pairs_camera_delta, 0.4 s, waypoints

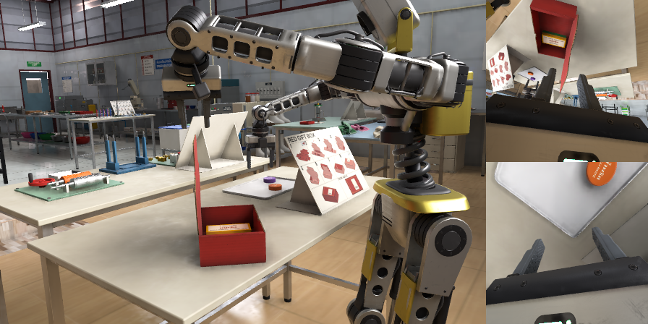R 70 12 1605, 1 98 19, 97 -5 22, 82. L -101 -86 840, -2 70 71, -100 4 -7, 37. Base. Camera 432, -3 -98 -18

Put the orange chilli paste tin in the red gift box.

R: position x=+52 y=+8 z=+89 rotation rx=+0.0 ry=+17.3 rz=+2.3 | L: position x=+0 y=+0 z=+0 | base forward=+0 left=+0 turn_left=+0.0
